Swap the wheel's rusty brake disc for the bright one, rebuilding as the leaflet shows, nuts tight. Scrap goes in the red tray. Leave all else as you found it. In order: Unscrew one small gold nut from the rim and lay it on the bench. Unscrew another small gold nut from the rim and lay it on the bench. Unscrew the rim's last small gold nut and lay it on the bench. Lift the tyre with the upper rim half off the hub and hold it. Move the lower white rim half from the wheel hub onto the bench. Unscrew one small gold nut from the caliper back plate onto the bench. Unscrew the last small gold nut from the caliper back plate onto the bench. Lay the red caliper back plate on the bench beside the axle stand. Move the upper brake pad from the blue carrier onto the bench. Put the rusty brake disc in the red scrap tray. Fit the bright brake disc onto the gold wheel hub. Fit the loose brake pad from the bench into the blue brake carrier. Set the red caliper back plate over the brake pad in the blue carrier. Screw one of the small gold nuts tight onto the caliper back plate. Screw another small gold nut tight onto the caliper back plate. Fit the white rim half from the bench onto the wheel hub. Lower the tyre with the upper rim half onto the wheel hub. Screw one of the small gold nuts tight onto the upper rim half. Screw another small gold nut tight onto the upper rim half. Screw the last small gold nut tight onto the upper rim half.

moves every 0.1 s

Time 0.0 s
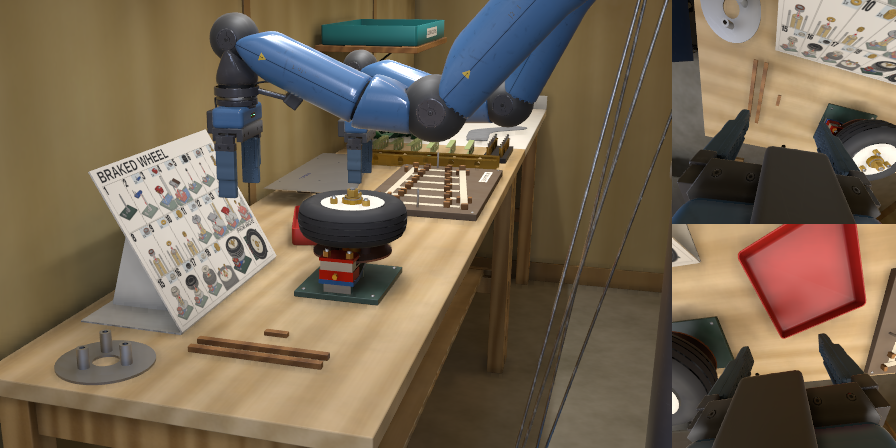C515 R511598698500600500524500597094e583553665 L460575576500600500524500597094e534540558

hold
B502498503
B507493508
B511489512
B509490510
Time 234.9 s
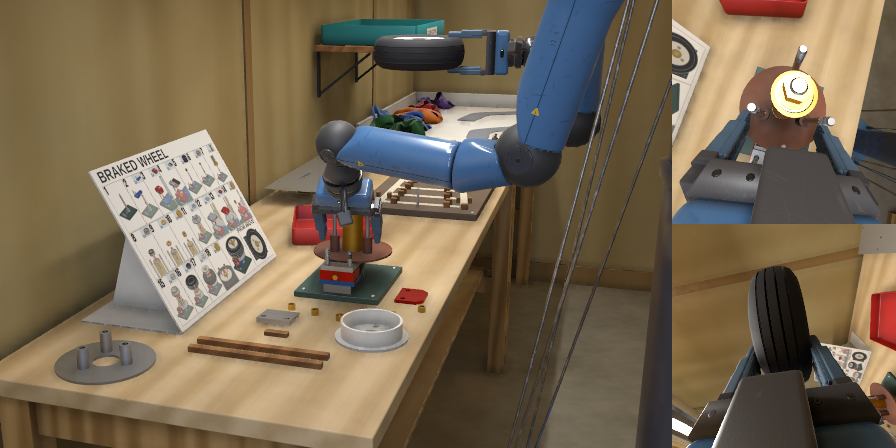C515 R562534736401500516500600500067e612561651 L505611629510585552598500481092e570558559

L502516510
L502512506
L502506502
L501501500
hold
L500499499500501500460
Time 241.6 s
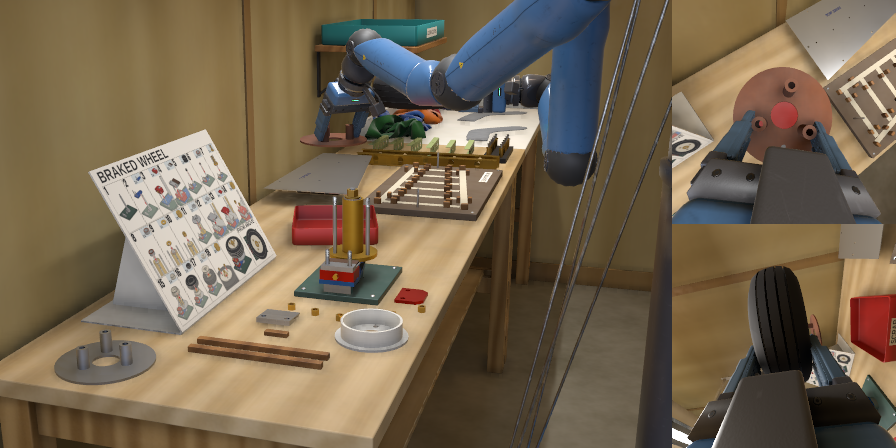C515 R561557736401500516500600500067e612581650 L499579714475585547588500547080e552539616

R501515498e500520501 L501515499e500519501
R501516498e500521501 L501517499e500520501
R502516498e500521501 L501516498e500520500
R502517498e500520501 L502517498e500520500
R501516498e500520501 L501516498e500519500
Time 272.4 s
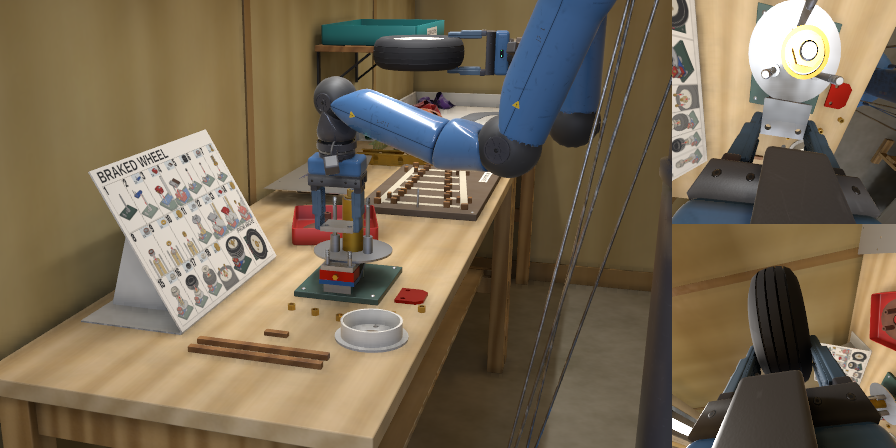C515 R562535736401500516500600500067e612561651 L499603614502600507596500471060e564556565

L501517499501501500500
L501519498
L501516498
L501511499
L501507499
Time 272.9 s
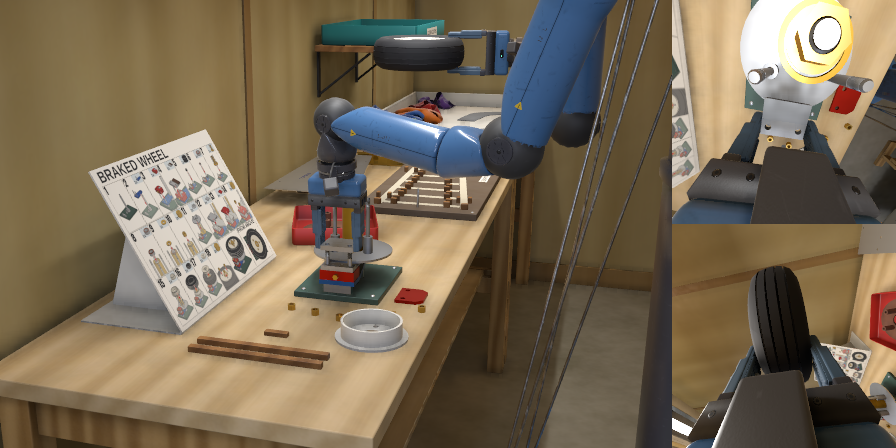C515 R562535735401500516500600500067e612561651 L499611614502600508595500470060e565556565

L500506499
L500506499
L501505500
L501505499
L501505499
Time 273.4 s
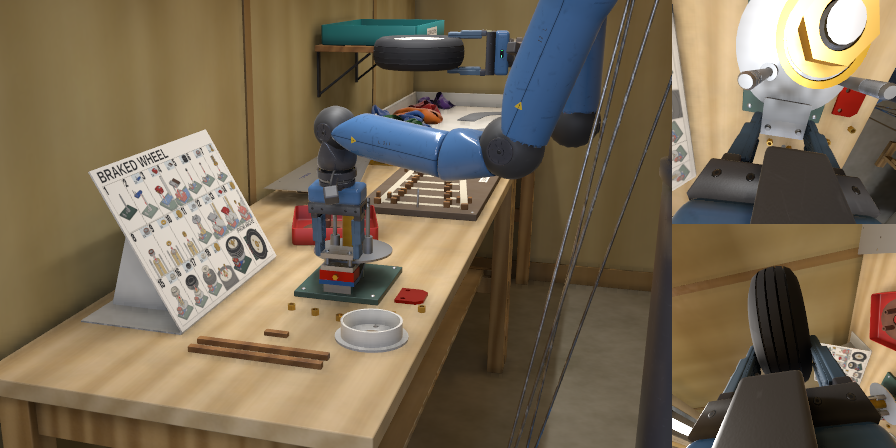C515 R562535736401500516500600500067e612561651 L499615614502600508595500470060e565556565

L500505499
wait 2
L501499499
hold
L501500499
L500503500
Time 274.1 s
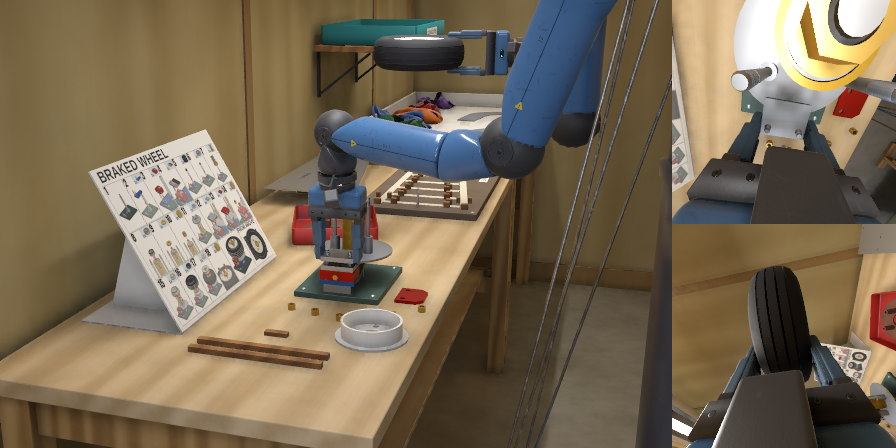C515 R562535736401500516500600500067e612561651 L500616614502600508595500470060e565556565

L500507500
L501505499
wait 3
L500500499500500500514
hold
hold
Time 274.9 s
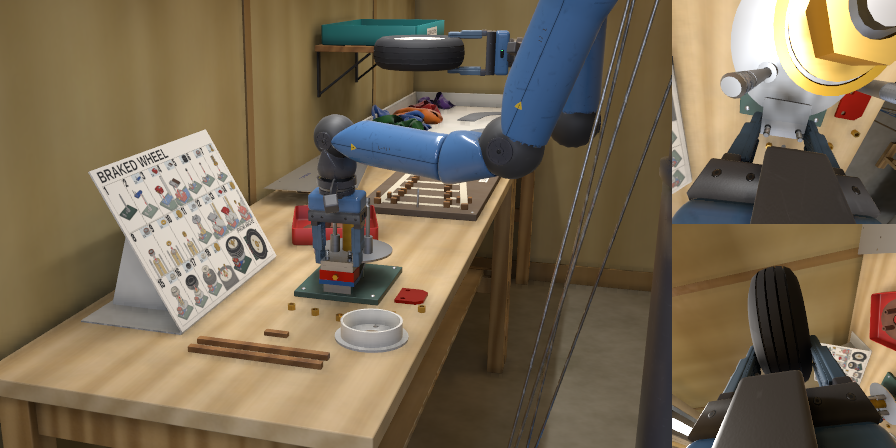C515 R562535736401500516500600500067e612561651 L499618614502600508596500470060e565556565

hold
hold
hold
hold
hold
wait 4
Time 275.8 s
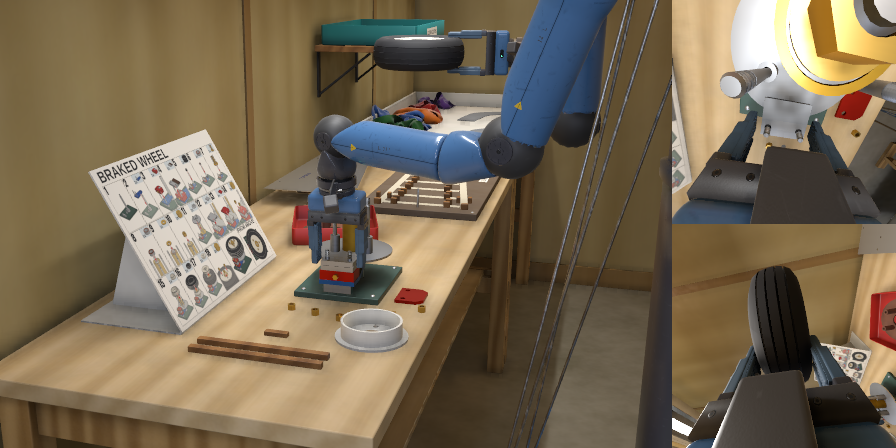C515 R562535736401500516500600500067e612561651 L499618614502600508596500470074e565556565

L501490499
L501480499500501500500
L502475498500505500500
L505474494500511500504
L514481484499521500500
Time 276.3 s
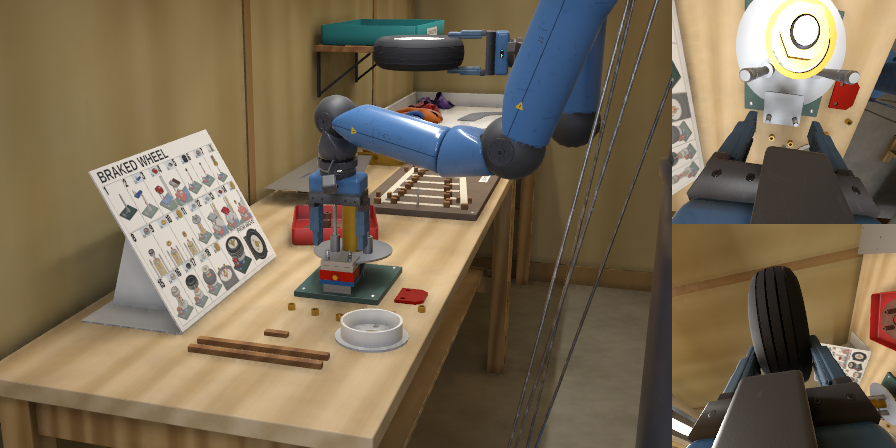C515 R562535736401500516500600500067e612561651 L500609613503600507593500462074e565556564

L524489477498532501500
L535495481498540501500
L544499490499544501500
L547502504499546502500
L545506516499546502500
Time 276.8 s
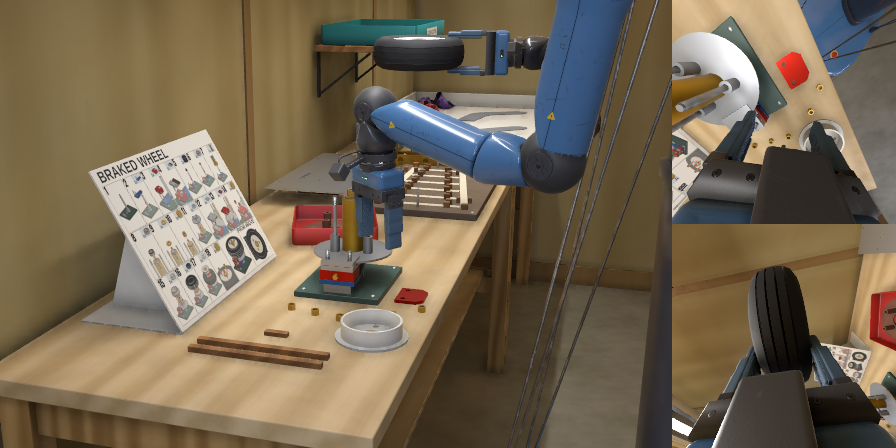C515 R562535735401500516500600500067e612561651 L520606607503600502543500409078e580560556

L534519517499543502500
L522531512500538502500
L512534506500530501500
L505530502501522501500
L502523500501515501500
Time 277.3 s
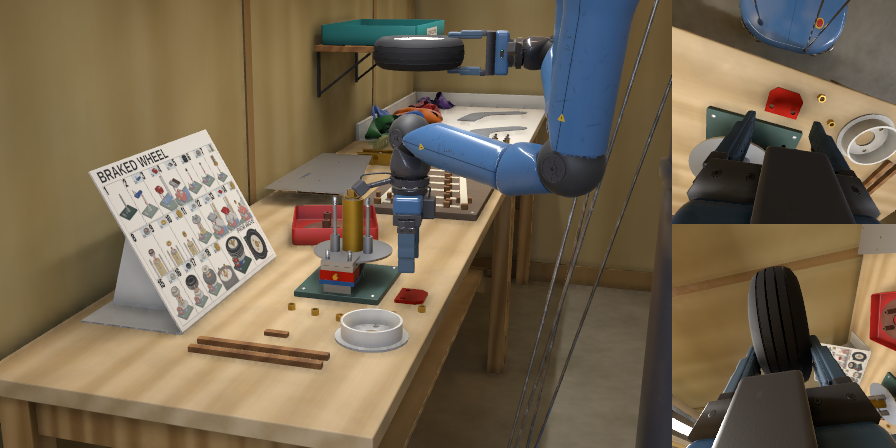C515 R562535736401500516500600500067e612561651 L531620613500600500479500402078e585561553

L502516500501510500500
L501508500500505500500
hold
hold
hold
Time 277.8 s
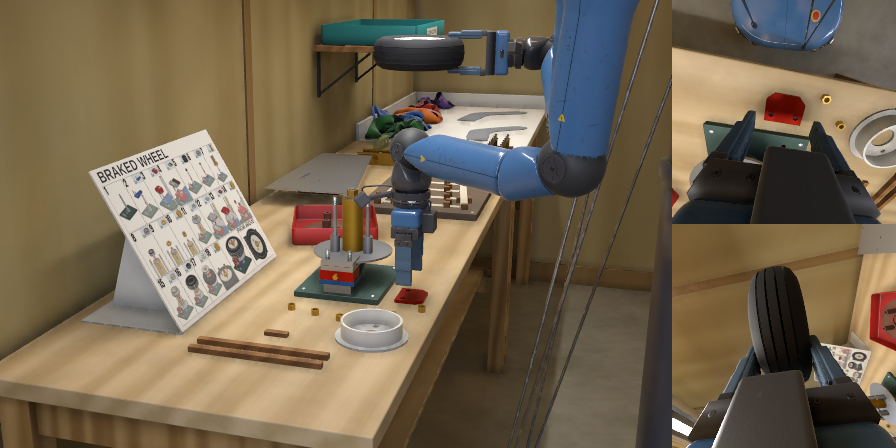C515 R562535736401500516500600500067e612561651 L531625613500600500470500405078e584561553

hold
L500507499
L500514499
L500517500
L501516500
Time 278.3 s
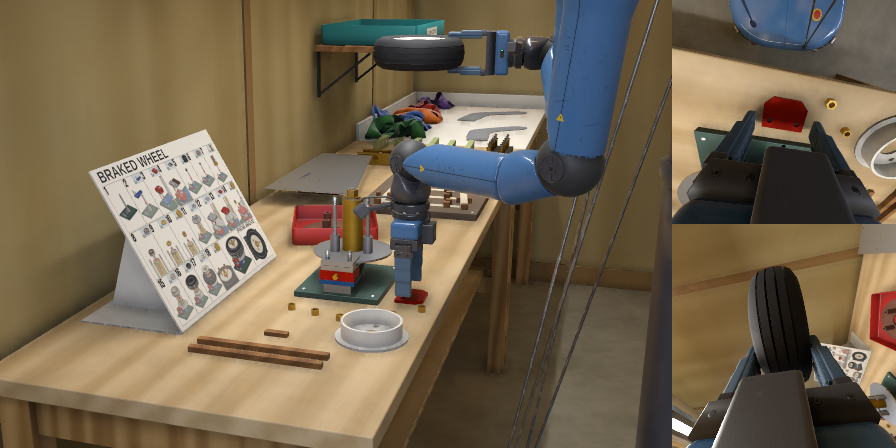C515 R562535736401500516500600500067e612561651 L531631613500600500470500405078e584560554

L501513499
L500509499
L500504499
hold
hold
L501500500501500500460
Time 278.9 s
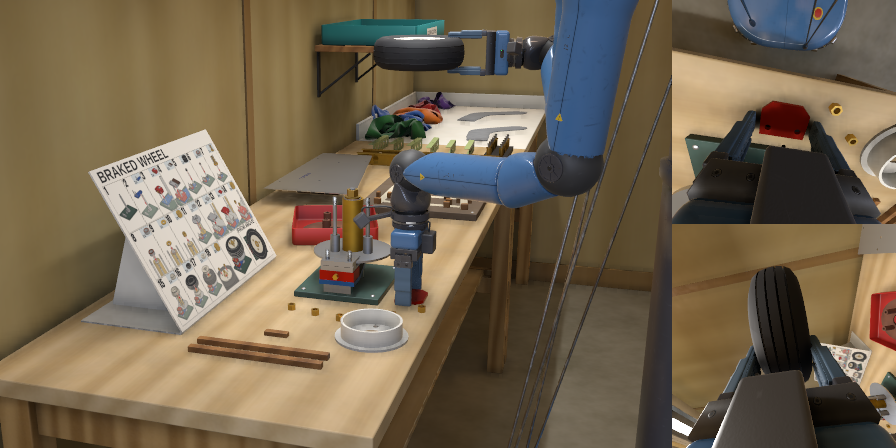C515 R562535736401500516500600500067e612561651 L531635613500600500470500405078e584560554

L501500500501500500460
L500499499500500500460
L500499499500500500460
L500500499500500500490
L501500499500500500490
L501499499500500500490
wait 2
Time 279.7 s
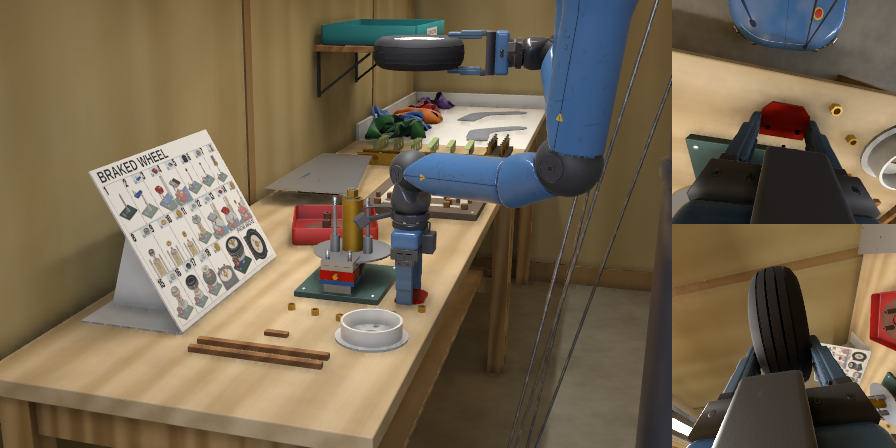C515 R562535736401500516500600500067e612561651 L531635613500600500470500405063e584560554

hold
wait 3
L500490500
L500480500
L500471499
L500464498
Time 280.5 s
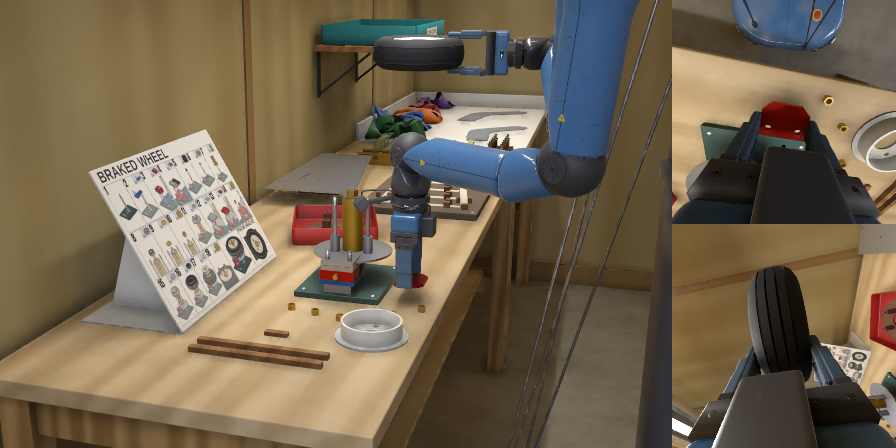C515 R562535736401500516500600500067e612561651 L531625613500600500470500405063e584561553

L498457496
L495452495500498500500
L489453491500485500500
L483458488500469500500
L475474486500459500500
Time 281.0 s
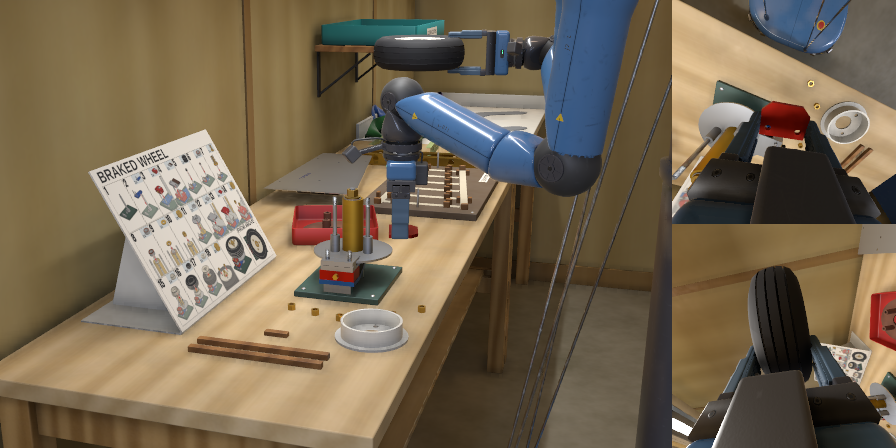C515 R562535736401500516500600500067e612561651 L525601609499600501501501400063e583560554

L469490486499455500500
L467499493499454500500
L466500503500454501500
L470499509500457501500
L475499511500461501500
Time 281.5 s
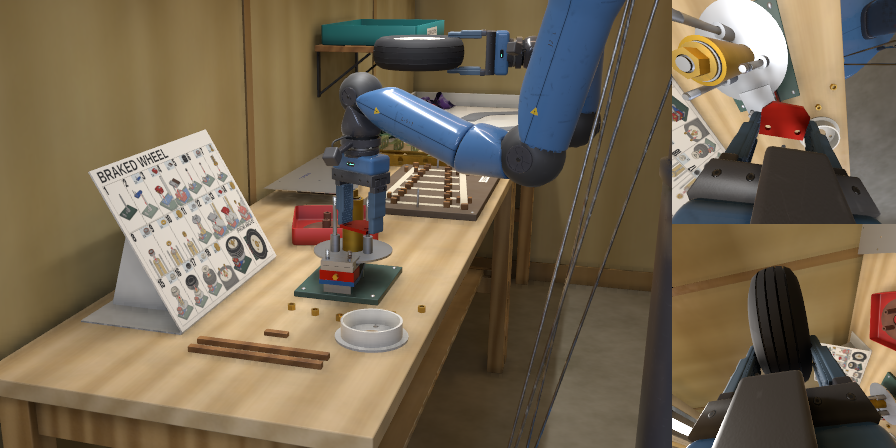C515 R562535735401500516500600500067e612561651 L507600609499600500576500434063e572558561

L479499512500466501500
L483499511500472500500
L487499509500480500500
L491499506500486500500
L496499503500493501500
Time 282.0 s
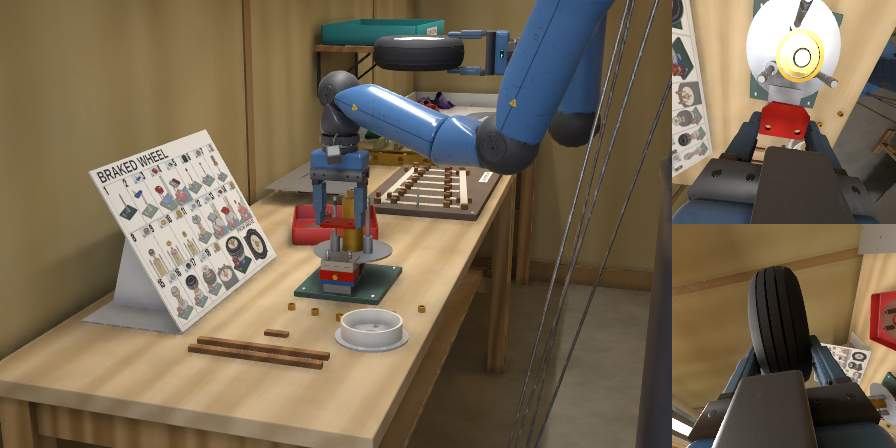C515 R562535736401500516500600500067e612561651 L500600614500600499596500471063e563555567

hold
L501499499500500500500
hold
hold
hold
L501506499
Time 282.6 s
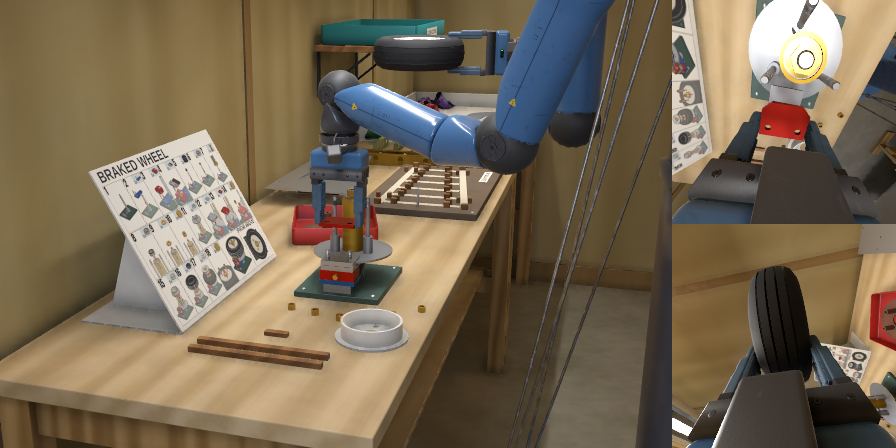C515 R562535736401500516500600500067e612561651 L500600614499600499596500471063e563555568

L501513499
L501518498
L501518498
L501516499
L500512499
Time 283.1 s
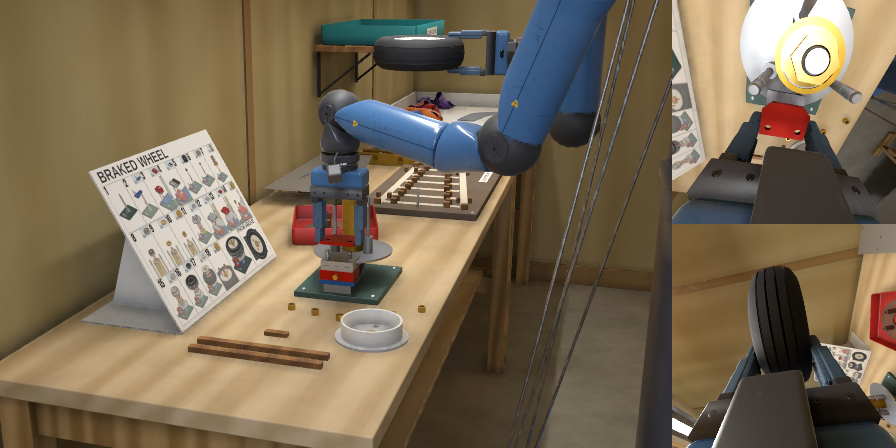C515 R562535736401500516500600500067e612561651 L500609614500600498596500471063e564555567

L500508500
L500506499
L500505499
L501505499
L501506499
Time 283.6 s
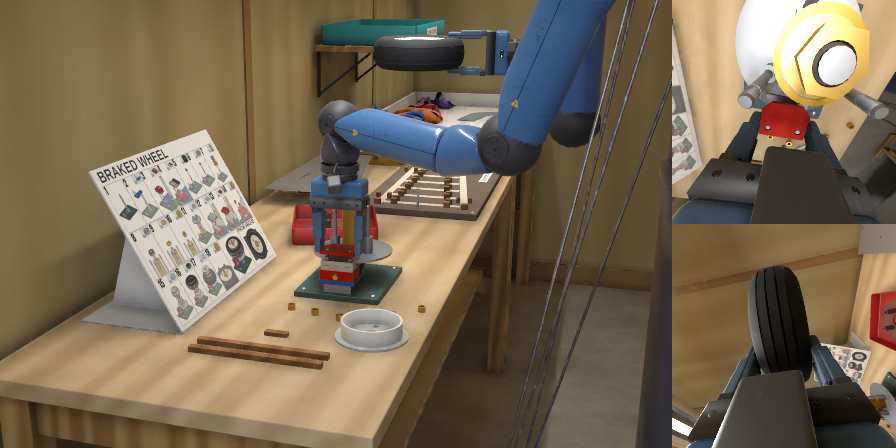C515 R562535736401500516500600500067e612561651 L500614614500600499596500471063e564555567

L500506500
L500505500
L501505499
hold
hold
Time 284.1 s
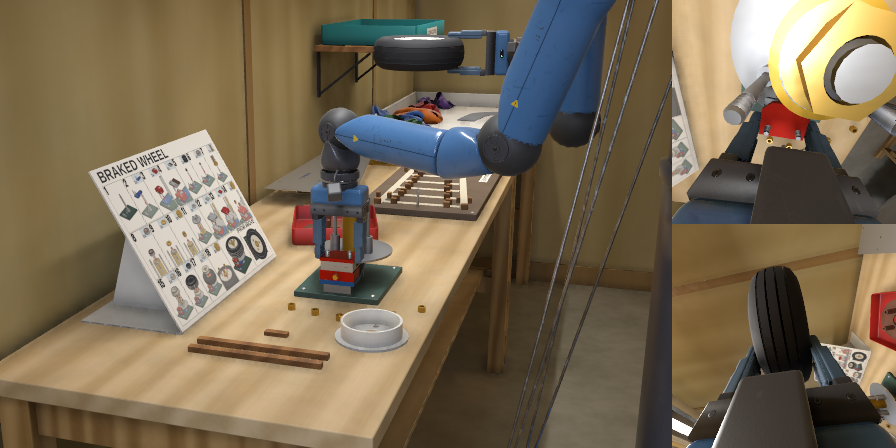C515 R562535736401500516500600500067e612561651 L500616614499600499596500471063e564555567

hold
L500500499500499500515
hold
hold
hold
hold
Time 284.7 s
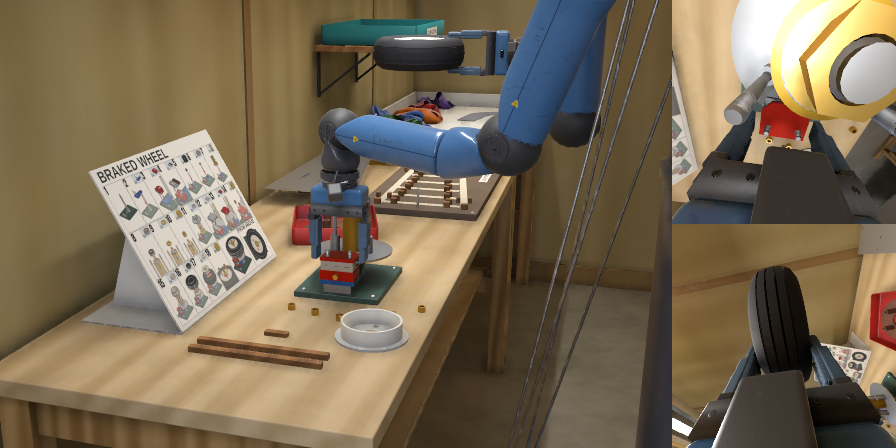C515 R562535736401500516500600500067e612561651 L500617614499600499596500472078e564555567

hold
hold
hold
L501491500
L500482499500499500500
L499479496500491500500
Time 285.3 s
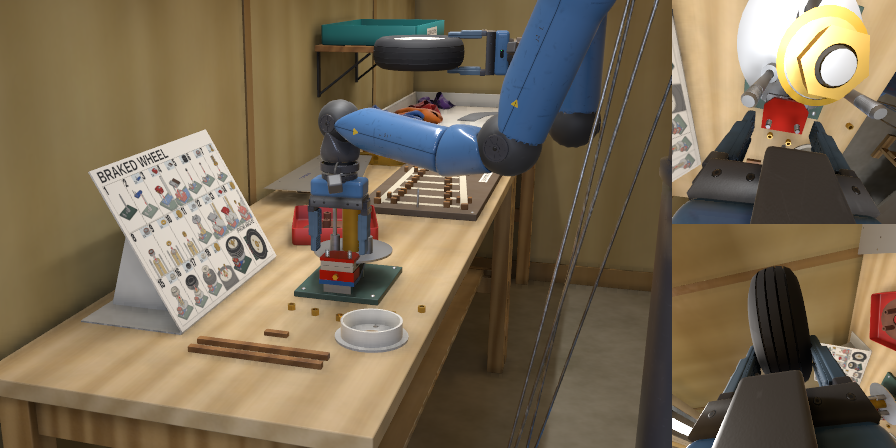C515 R562535736401500516500600500067e612561651 L499612614499600499597500474078e564555567

L497479493501482500460
L495484488501473500460
L493491483500465500460
L491496478500460500500
L488500475500458500460
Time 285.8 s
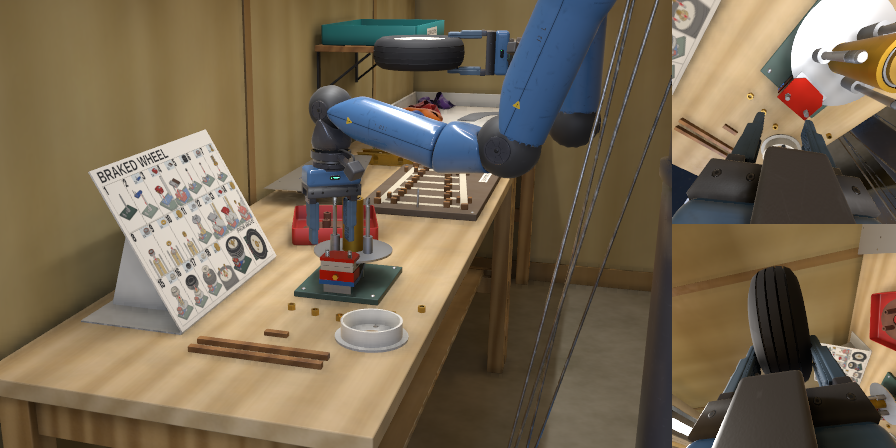C515 R562535736401500516500600500067e612561651 L495606606500600499594500534047e563556565

L488505475500457500469
L489509478500456500500
L491514481501457500500
L493518483501458500500
L495521487500461501500
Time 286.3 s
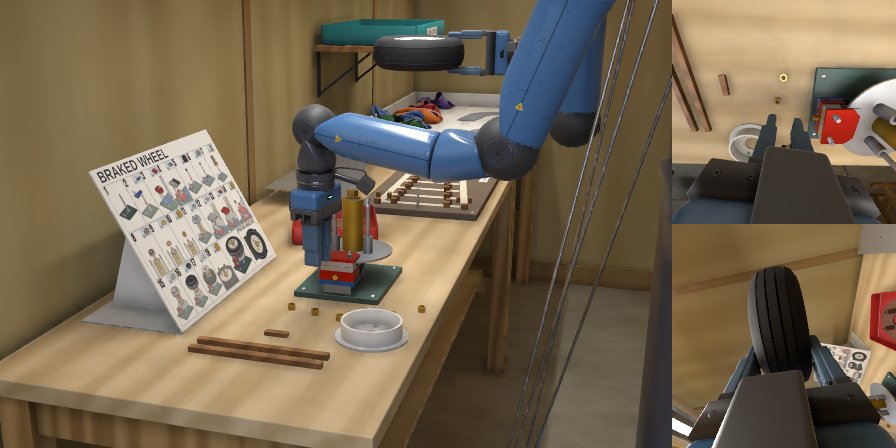C515 R562535736401500516500600500067e612561651 L490613595501600500539499592023e562556561

L496523491500465501500
L497523494500470500500
L499520496500476500500
L500516498500482501500
L500511499500487501500
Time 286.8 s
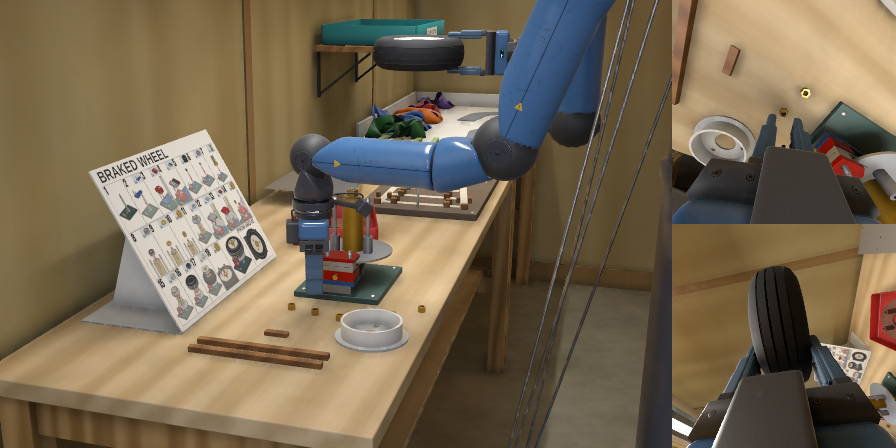C515 R562535736401500516500600500067e612561651 L489625593500600500493500600023e561556561

L500506499
L500501499500498500500
hold
hold
hold
L501502499500509500500
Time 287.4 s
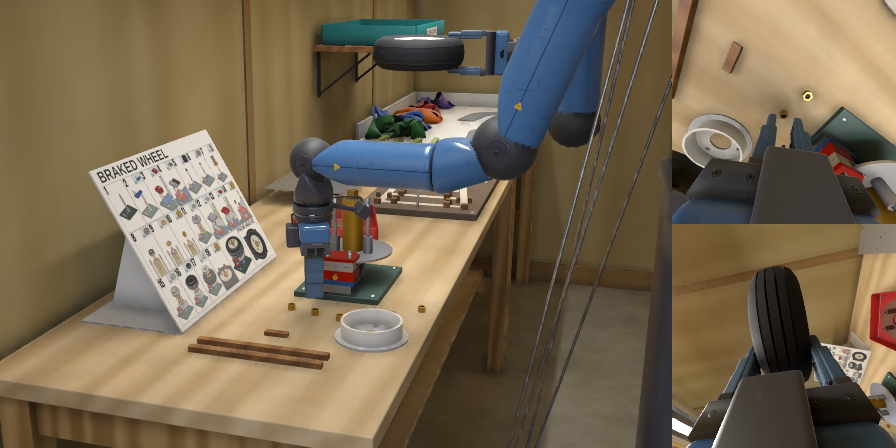C515 R562535736401500516500600500067e612561651 L489626593500600500489500599023e561556561

L501505499500518500500
L501507499500524500500
L500508500501526500500
L501508499501524500500
L500508499500519500500
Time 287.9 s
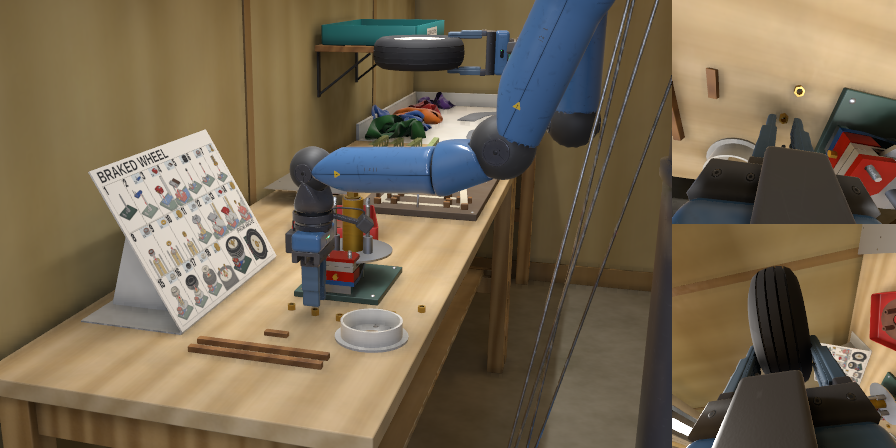C515 R562535736401500516500600500067e612561651 L489629593500600500531500595023e561555561

L501510499500511500500
L501511500
L501507499
L500501499500500500477
hold
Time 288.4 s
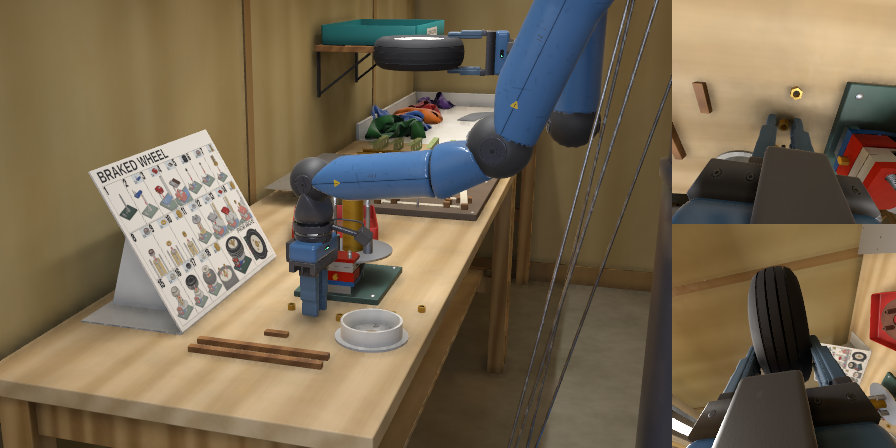C515 R562535736401500516500600500067e612561651 L489634593500600500540500592023e560555561

hold
hold
hold
hold
hold
hold
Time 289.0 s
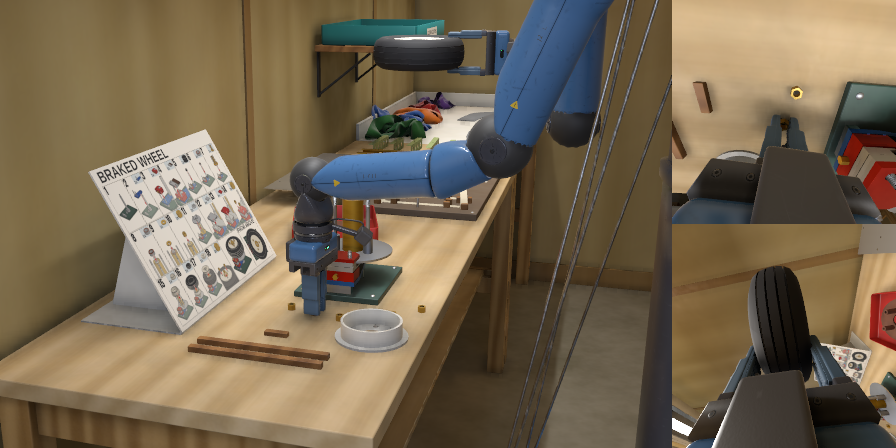C515 R562535736401500516500600500067e612561651 L489634593500600500540500592012e560555561

L501492499500495501500
L501485500500489501500
L501480500500481500500
L501477501500473500500
L503474503500465500500
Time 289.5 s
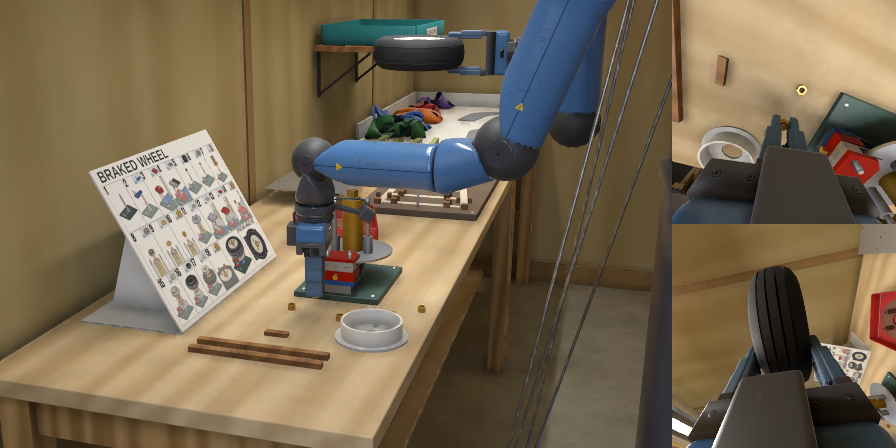C515 R562535736401500516500600500067e612561651 L489624593499600500506500600012e562556561

L505473504500459499500
L506474506500456499500
L508476508500455500500
L509480509500455500500
L510483510501454500500
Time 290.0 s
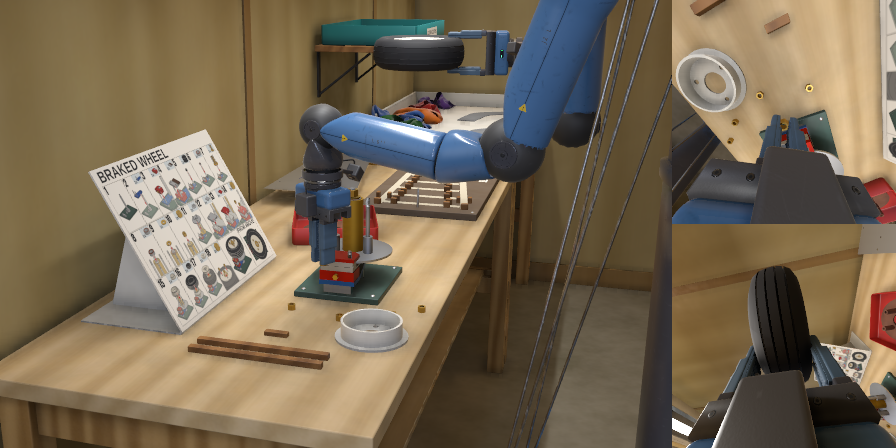C515 R562535736401500516500600500067e612561651 L493611598500600500430500571012e564556561

L510486512501454500500
L511488512500454500500
L512491513500455500500
L513493514500456500500
L513494514500458500500
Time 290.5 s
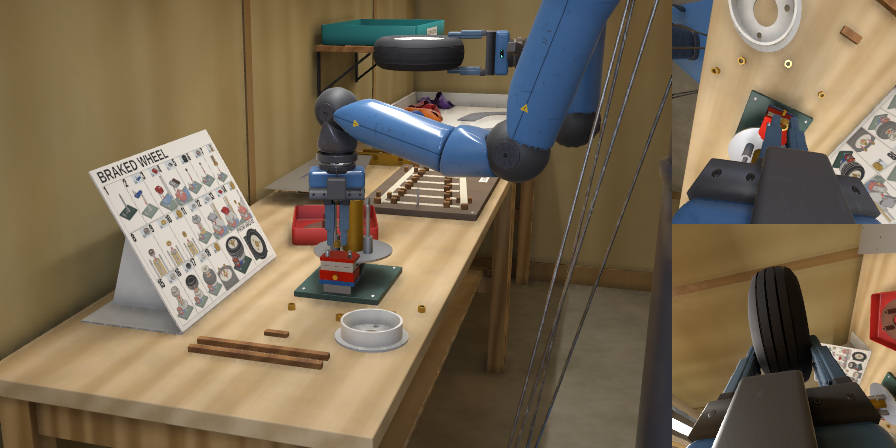C515 R562535736401500516500600500067e612561651 L499606605500600500400500494012e566557563

L512495513501462500500
L510498510501469500500
L509499509500475500500
L507499507500481500500
L504499505500487500500
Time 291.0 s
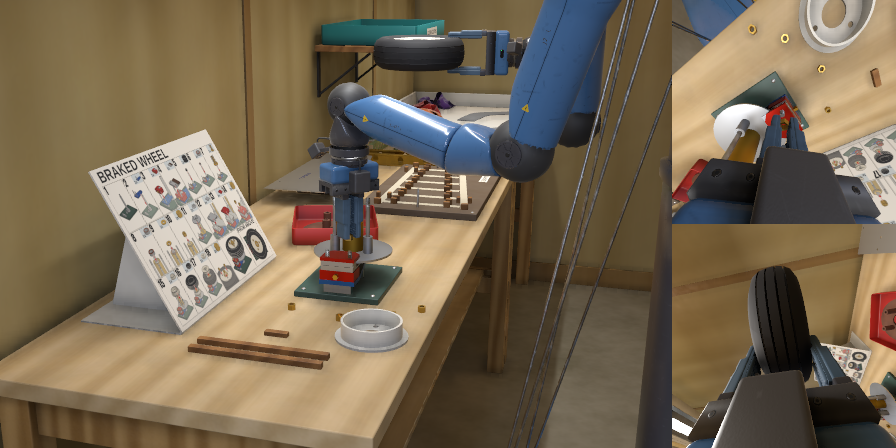C515 R562535736401500516500600500067e612561651 L504605611500600500415500448012e568557564

L502499502
hold
L501499499501500500500
hold
hold
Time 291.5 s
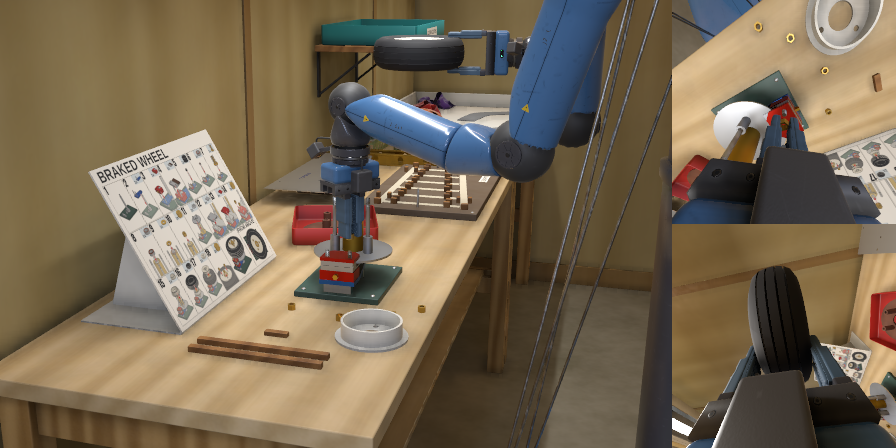C515 R562535735401500516500600500067e612561651 L504605611500600500416500445012e568557564

L500500499
hold
hold
L500504499
L500509499
L501510498
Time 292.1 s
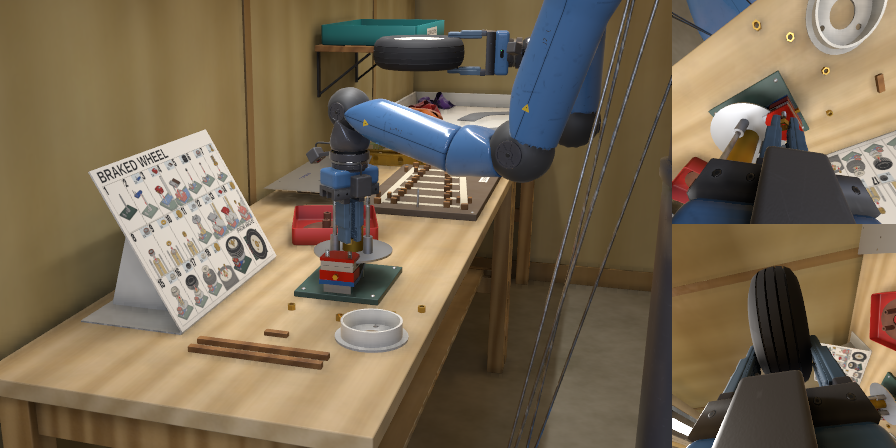C515 R562535736401500516500600500067e612561651 L504608611500600500416500445012e568557564

L501509498
L500508499
L500507500
L500506500
L501505499500503500500
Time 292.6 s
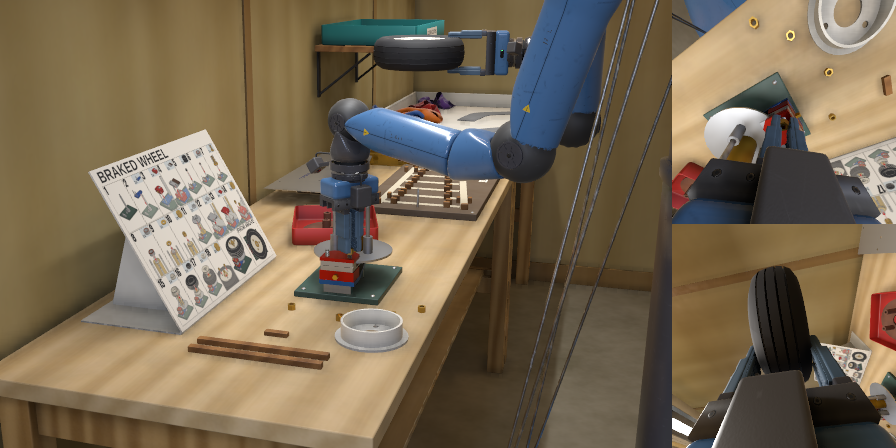C515 R562535736401500516500600500067e612561651 L504612611500600500416500446012e569557563

L501504499500523500500
L500501499500544500500
L500500499500553500500
L500500499500555500500
L500500500500555500500
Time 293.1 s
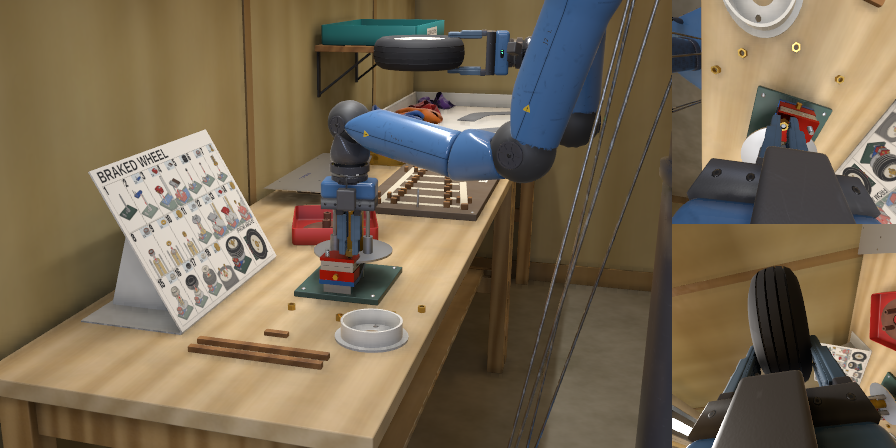C515 R562535736401500516500600500067e612561651 L504613611500600500404500527012e569557563

L500500500500555500500
L500500500500555500500
L500500500500555500500
L500500500500555500500
L500500500500555500500
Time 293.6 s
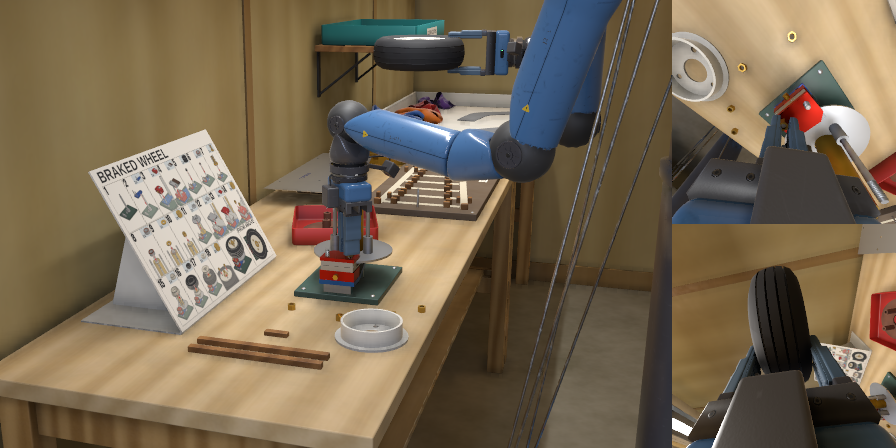C515 R562535735401500516500600500067e612561651 L504613611500600500475500597012e568557564

L501500499500555500500
L501500499500555501500
L501500499500555500500
L501500499500555500500
L501500499500554500500
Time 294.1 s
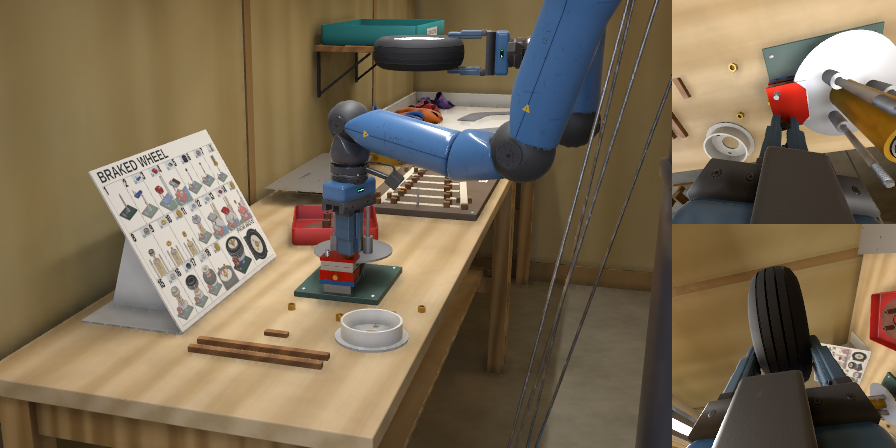C515 R562535736401500516500600500067e612561651 L504613611500600500571500571012e569557563

L501500499500554500500
L501500499500555500500
L501500499500555500500
L501500499500555500500
L501500499500555500500
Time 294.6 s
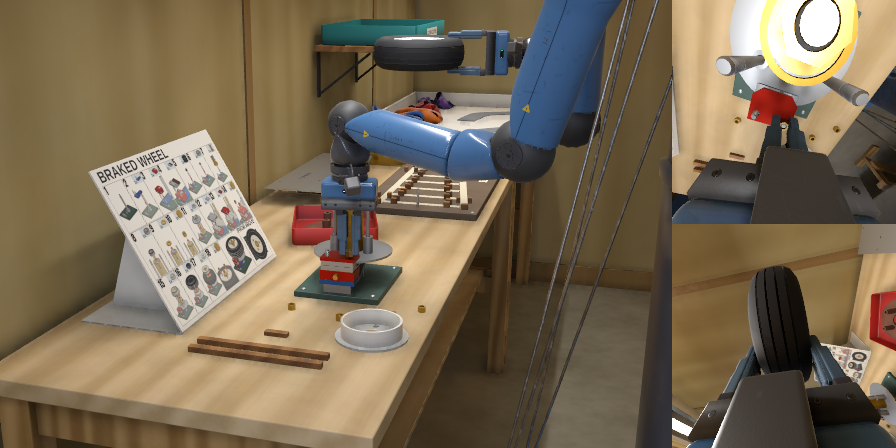C515 R562535736401500516500600500067e612561651 L504613611500600500597500475012e569557564

L501500499500555500500
L500500499500555500500
L500500499500555500500
L500500499500555500500
L500500499500555500500
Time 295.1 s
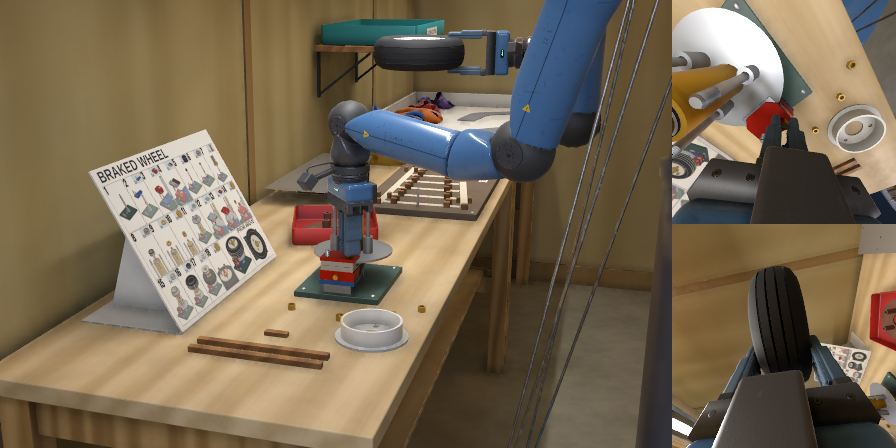C515 R562535736401500516500600500067e612561651 L504613611500600500527500404012e568557564

L500500499500551500500
L500500499501532500500
hold
L500500499500502500500
hold
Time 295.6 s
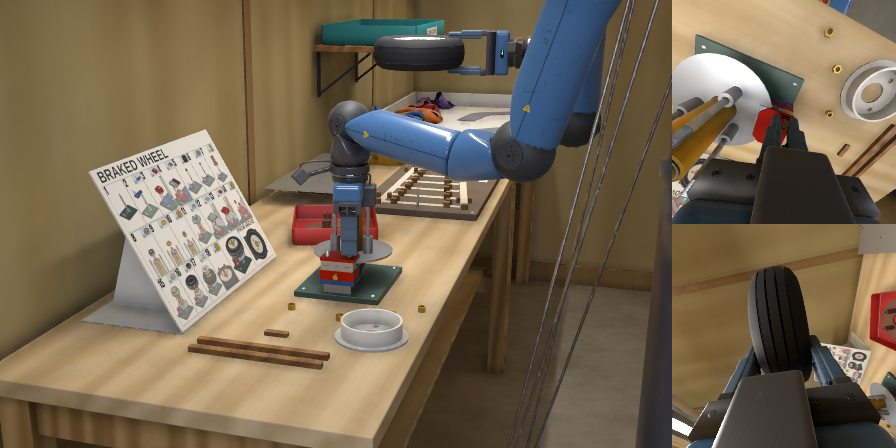C515 R562535736401500516500600500067e612561651 L504613611500600500488500401012e569557563

hold
L500500499500500500510
L500500499500500500506
hold
hold
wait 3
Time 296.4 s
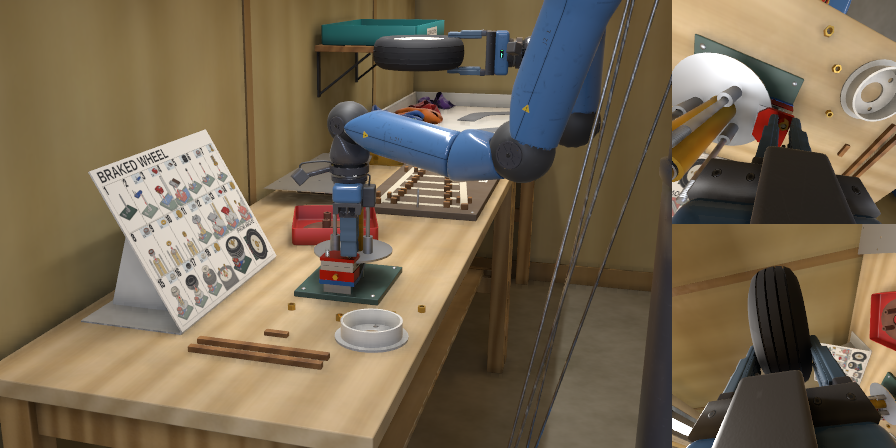C515 R562535736401500516500600500067e612561651 L504613611500600500488500401018e568557564

L501501499
L501503500500496500500
L501502499500477500500
L500500499500458500500
L501500499500449500500
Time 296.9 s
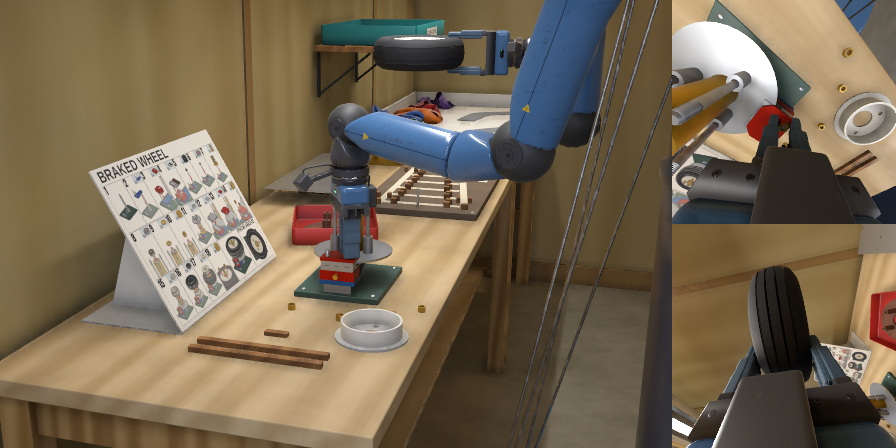C515 R562535736401500516500600500067e612561651 L504614611500600500531500405018e568557564

L501500499500447500500
L501500499500447500500
L500499499500447500500
L500499499500447500500
L500499499500447500500
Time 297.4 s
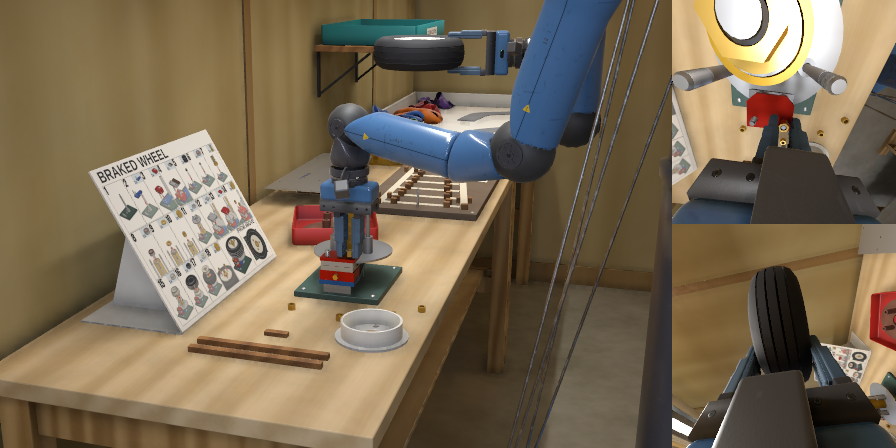C515 R562535736401500516500600500067e612561651 L504614611500600500597500475018e569557563

L501500500500447500500
L501500500500447500500
L501499499500447500500
L500499499500447500500
L500500499500447500500
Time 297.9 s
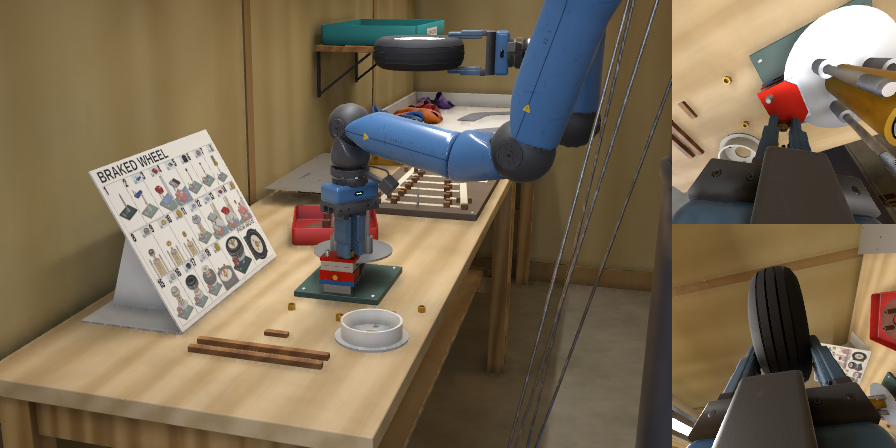C515 R562535736401500516500600500067e612561651 L504614611500600500573500569018e569557563

L500500499500446500500
L501499499500447500500
L501499499500447500500
L501499499500447500500
L500500499500447500500
